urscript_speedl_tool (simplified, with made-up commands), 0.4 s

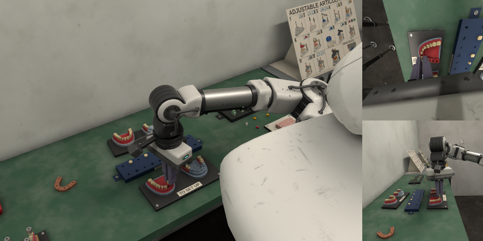R -34 636 616, 0 100 0, -69 0 72, 5. Base. Camera 689, -1 60 80, 100 1 0

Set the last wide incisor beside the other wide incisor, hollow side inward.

speedl(in_tool([0.000, -0.001, 0.021, 0.00, 0.00, 0.00]), a=5)
rq_move(255)
set_base([0.000, 0.000, 0.000])
